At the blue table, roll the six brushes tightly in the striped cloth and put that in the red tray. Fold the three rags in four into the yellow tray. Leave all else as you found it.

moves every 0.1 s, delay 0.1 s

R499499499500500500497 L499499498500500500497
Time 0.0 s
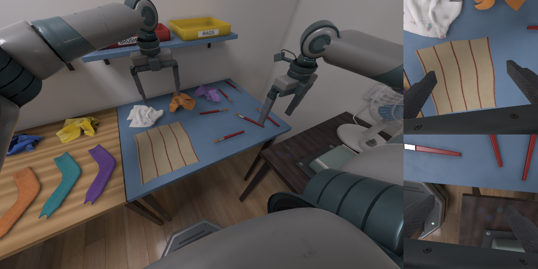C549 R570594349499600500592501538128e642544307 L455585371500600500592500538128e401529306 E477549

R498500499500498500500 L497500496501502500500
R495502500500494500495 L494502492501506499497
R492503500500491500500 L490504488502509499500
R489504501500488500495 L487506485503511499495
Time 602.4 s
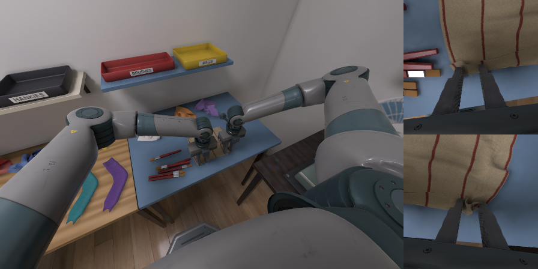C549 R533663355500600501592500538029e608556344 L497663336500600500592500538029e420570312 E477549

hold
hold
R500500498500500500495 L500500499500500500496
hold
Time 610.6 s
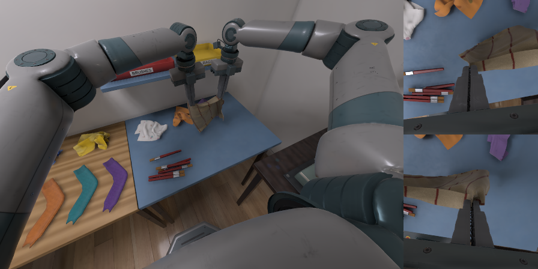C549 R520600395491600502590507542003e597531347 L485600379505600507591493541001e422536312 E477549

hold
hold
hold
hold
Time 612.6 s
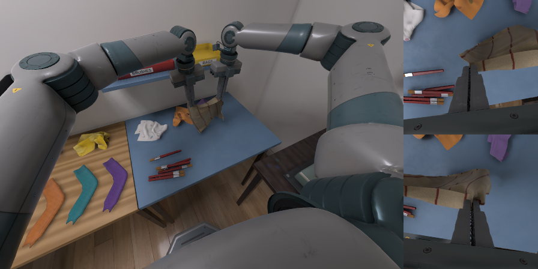C549 R519602396491600502590507542003e596532348 L484602380505600507591493541001e422537313 E477549

R499512502 L499512501
R501511497e499503501 L500511497
R502509491 L502510491
R505508484 L505509484e496503500
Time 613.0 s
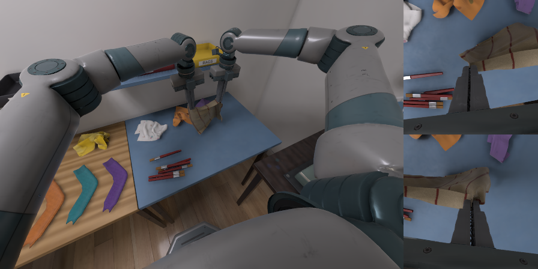C549 R519607396491600502590507542003e596534349 L484607380505600507591493541001e422540313 E477549

R508507478 L508508477
R511508473499500499500 L510508473
R512509470 L511508470499500500500
R512510468 L512509468
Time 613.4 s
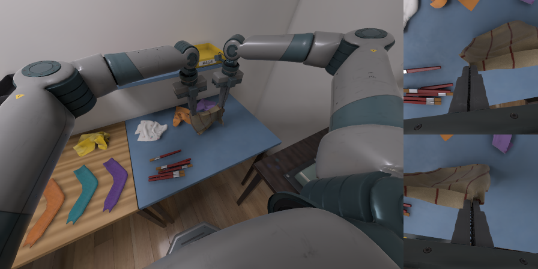C549 R522611389492600502591507542003e601535346 L487611373504600508591493541001e419541313 E477549

R512511469499500500500 L512511468498500499500
R512512470498500500500 L512513469e497505500
R511515470 L511515471e497507500
R511518470498500499500 L511518471498500499500e498508500
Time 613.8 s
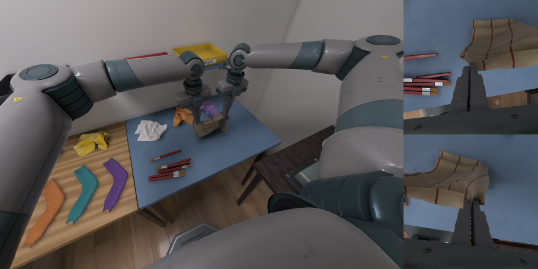C549 R527615378492600501591507542003e608537343 L492615362505600506591493541001e416543312 E477549

R511520470498500499500 L511520470e499514501
R512522470 L512522469498500499500e500515501
R512523470498500499500 L512523469
R512524470 L511524469499500499500
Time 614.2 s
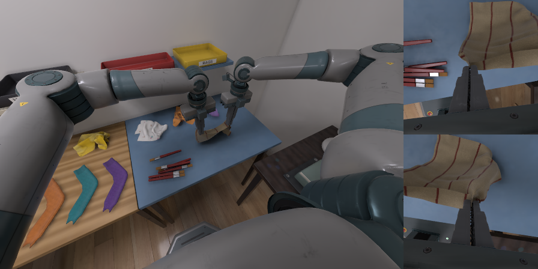C549 R531623368493600499591507542003e613541340 L496623352506600504591493542001e415546312 E477549

R511524470e512508492 L511524470499500499500
R511524471 L511525471
R511525472 L511526471
R511526472 L511526472
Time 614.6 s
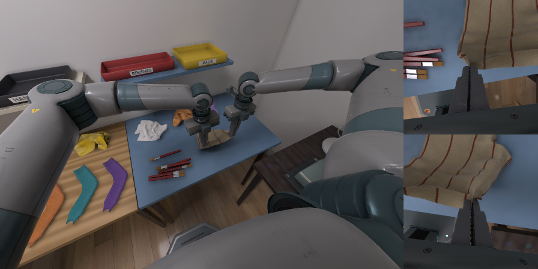C549 R535632358494600498591507542003e618544336 L500632341506600503591493542001e416551313 E477549

R511527472 L511526472499500500500
R510527472 L510527473
R510527473 L510527473e509515501
R510525474 L510525474e510514501
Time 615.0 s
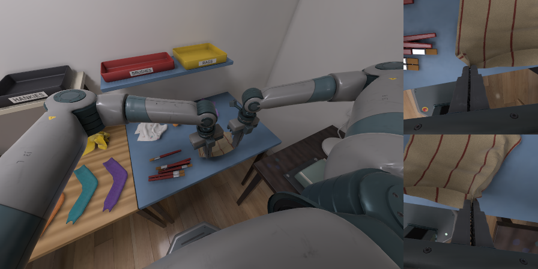C549 R539642348494600498591507542003e622549333 L504642332506600503591493542001e418558313 E477549

R509522476 L509522475
R509520477 L508521476
R508519477 L508519477
R508518478 L508518478
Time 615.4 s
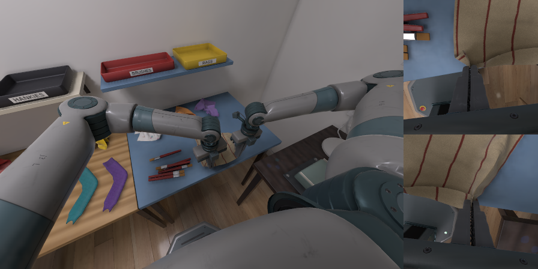C549 R543651340494600498591507542003e625553331 L507651323506600503591493542001e421563313 E477549

R509517478 L509517478
R508515479 L508515479
R507513481 L507514481
R506511484 L506511484
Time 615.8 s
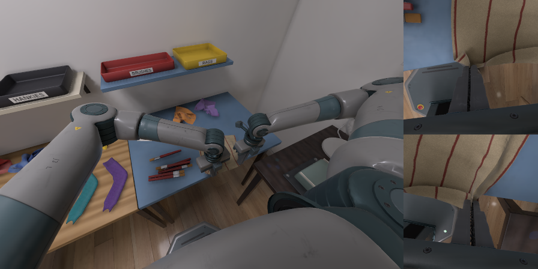C549 R546657332494600498591507542003e627557328 L510657316506600503591493542001e424568313 E477549

R504508487 L504508487
R502505492e502501499 L502505492
Re498498502
L500500498
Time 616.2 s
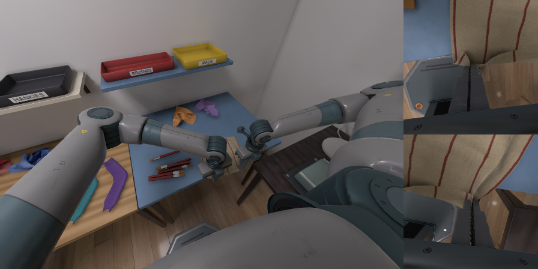C549 R547661329494600498591507541003e628559327 L512660312506600503591493542001e426571313 E477549

hold
R500499498
L500499499501500500535
hold
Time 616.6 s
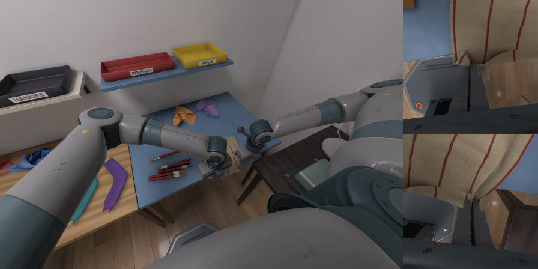C549 R547661328494600498591507541003e628558327 L512660312506600503591493542001e426571313 E477549

hold
hold
hold
hold
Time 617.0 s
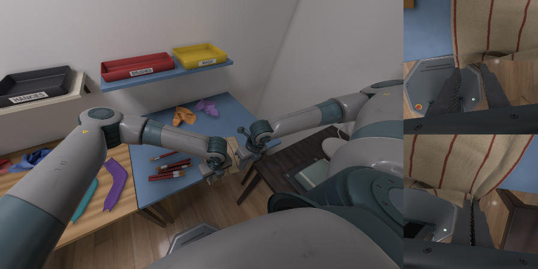C549 R547661328494600498591507541003e628558327 L512660312506600503591493542036e426571313 E477549

hold
hold
L497489499
L495480500
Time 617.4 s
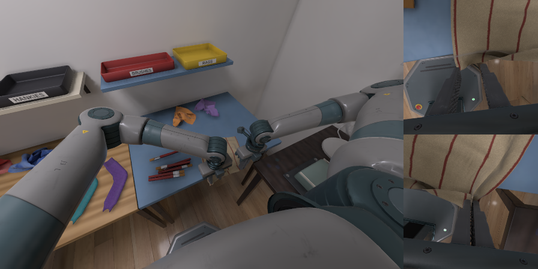C549 R547661328494600498591507541003e628558327 L512660312506600503591493542036e426571313 E477549

L493474501
L492475502e490482501
L490480503500501500500e492483501
L489487504500502500500
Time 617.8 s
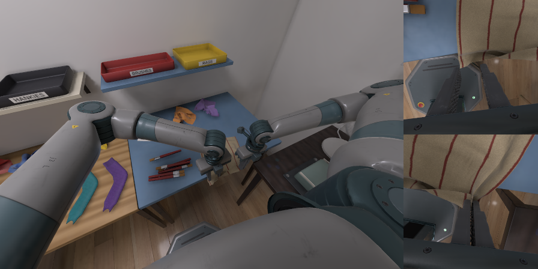C549 R547661328494600498591507541003e628558327 L510652313506600503591493541036e423566314 E477549

L488492505500504500500
L486493505500506500500
L484493506501509500500
L483494506501510500500
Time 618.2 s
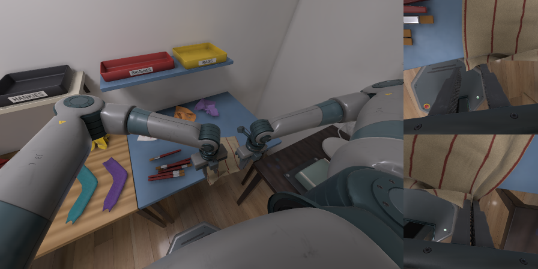C549 R547660328494600498591507541003e628558327 L505648315507600503593493536036e419562313 E477549

L482494507501512500500
L481495508501514501500
L479495509501516501500
L478495509502517501500
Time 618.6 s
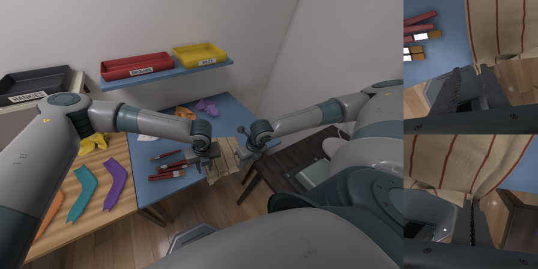C549 R548660328494600498591507541003e628558327 L499646318507600503598493521036e413559312 E477549

L478495510502518500500
L477495510502519500500
L477496510502520500500
L476496510502521501500e482489494
